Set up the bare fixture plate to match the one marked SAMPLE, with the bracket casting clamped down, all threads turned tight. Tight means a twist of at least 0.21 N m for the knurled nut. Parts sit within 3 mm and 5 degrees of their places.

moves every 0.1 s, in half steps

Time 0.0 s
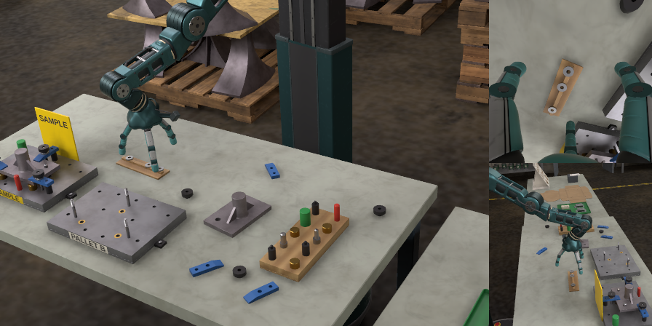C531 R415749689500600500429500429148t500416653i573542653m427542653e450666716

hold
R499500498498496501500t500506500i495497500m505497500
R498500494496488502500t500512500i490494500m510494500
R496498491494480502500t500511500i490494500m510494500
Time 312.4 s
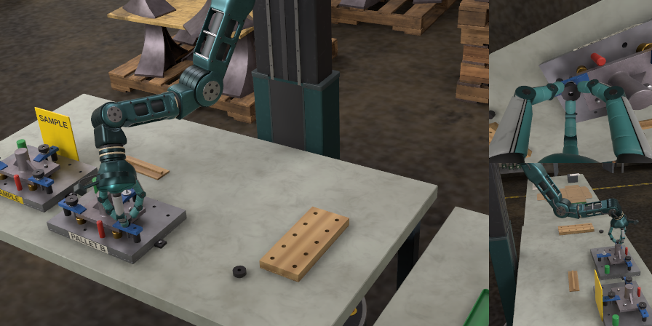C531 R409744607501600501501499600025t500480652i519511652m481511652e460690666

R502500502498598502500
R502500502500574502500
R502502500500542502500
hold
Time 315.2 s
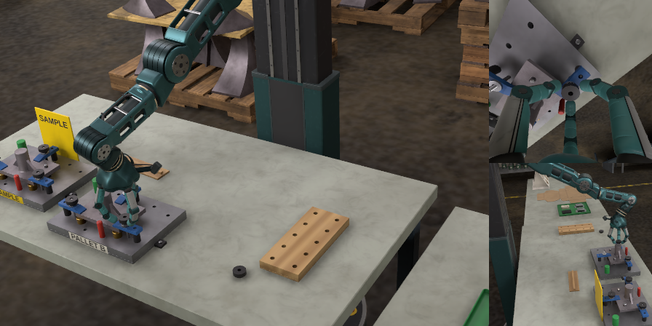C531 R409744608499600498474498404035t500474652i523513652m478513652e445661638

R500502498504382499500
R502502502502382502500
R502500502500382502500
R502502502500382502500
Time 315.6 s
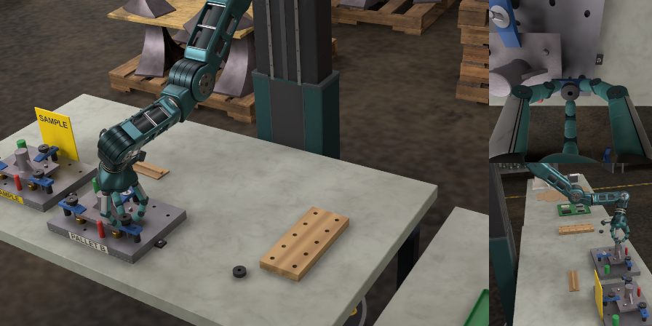C531 R409744608501600500554500416035t500474652i523513652m478513652e457677645

R500502500498382500500
R500502502498382500500
R500500502498382500500
R500500502500382500500
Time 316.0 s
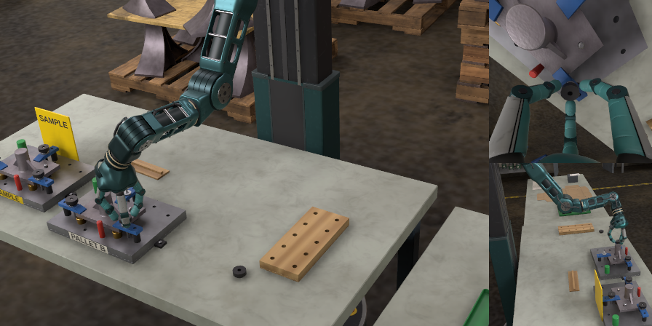C531 R410744607501600500599499483035t500474652i523513652m478513652e466689657

R500500500498386500500
R500500500498404500500
R500500500498426500500
R498500500498458500500
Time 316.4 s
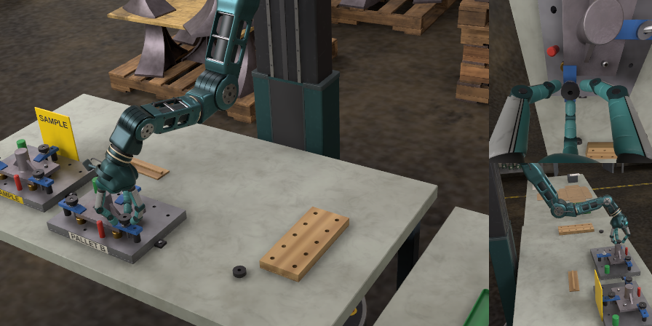C531 R410744607500600501587499550035t500474652i523513652m478513652e468693665

R498502500498484500500
hold
hold
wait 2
R502500502
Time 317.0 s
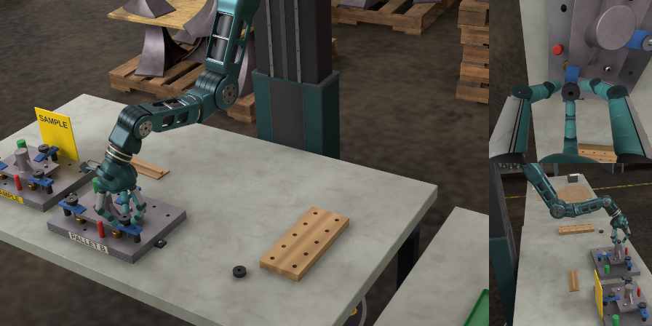C531 R409744607500600500583500556035t500474652i523513652m478513652e468693666

hold
hold
R500500500
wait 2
R500500500500502500500t500505500i496498500m503498500
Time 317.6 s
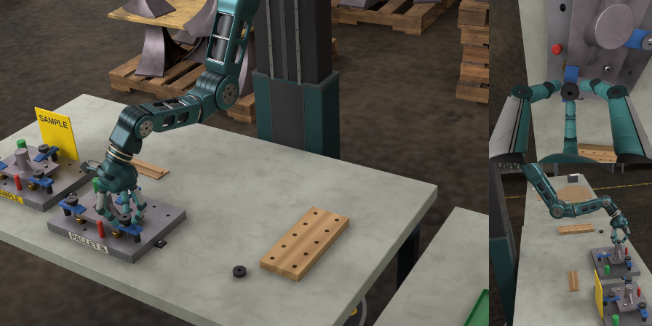C531 R410744608500600500583500556035t500474652i523513652m478513652e468693666

R500500500500506500500
R500500500500524500500t500505500i496498500m503498500
R500500500502546500500t500499499i496498500m504498500
R502500500502576500500i501500500
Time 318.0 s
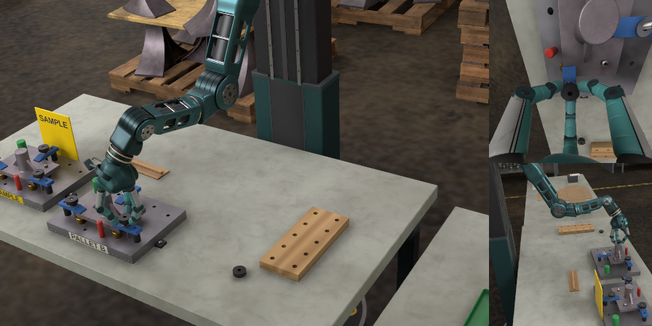C531 R409744608500600500594499535029t500476653i519511653m481511652e468693665

R502500500500602500500t500504499i497498499m502499499
R500500500500614502500t500511497i492495496m507496496
R498500500500618502500t500516494i485491492m513492493
R500500500500618500500t500516494i485491492m515491492
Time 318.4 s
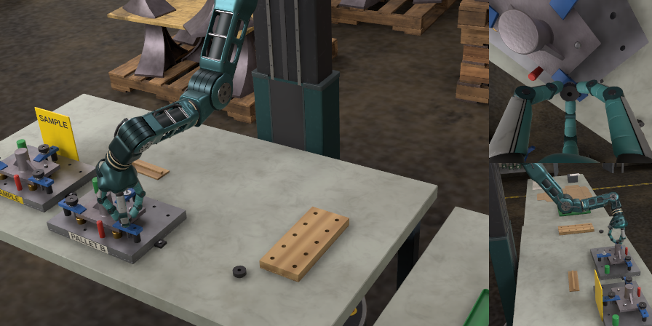C531 R410744608500600500590500457026t500478652i517510652m481511652e465688655

R500500500500618500500m515491492
R500498500502618500500t500514494m515491492
R500498500502618500500
R500500500500618500500
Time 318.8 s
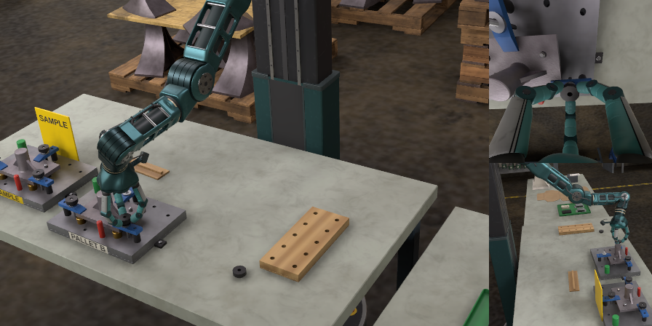C531 R410745607500600500529500404025t500478652i517510652m482511652e455675643

R500498502498618500500
R500498502494618501500
R501498504492618502500
R501498504494618501500
